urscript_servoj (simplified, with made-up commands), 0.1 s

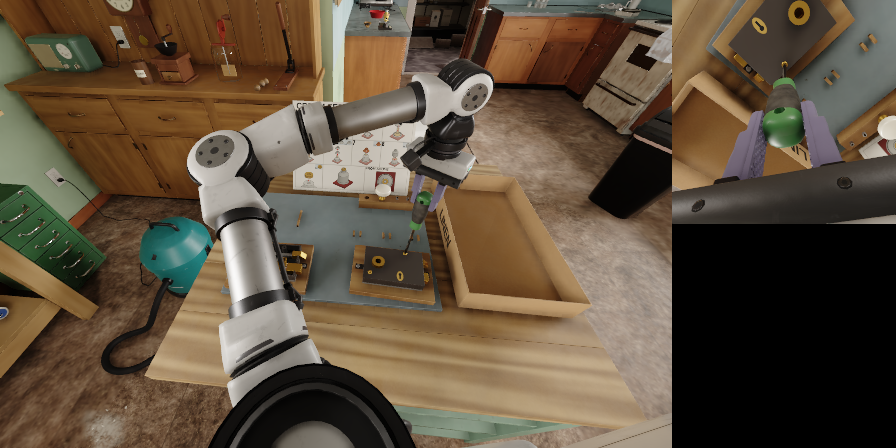R joints -16 104 75 104 73 101 141, 611 -287 248, 1 0 -100, 79 61 1, 31. Torso joints 641. Base. Camera 248 -17 612, 67 -14 -73, -21 -98 0
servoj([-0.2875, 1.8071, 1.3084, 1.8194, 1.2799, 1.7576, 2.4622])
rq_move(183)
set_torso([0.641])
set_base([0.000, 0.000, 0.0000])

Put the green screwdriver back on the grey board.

servoj([-0.2851, 1.8169, 1.2973, 1.8090, 1.2696, 1.7682, 2.4646])
rq_move(204)
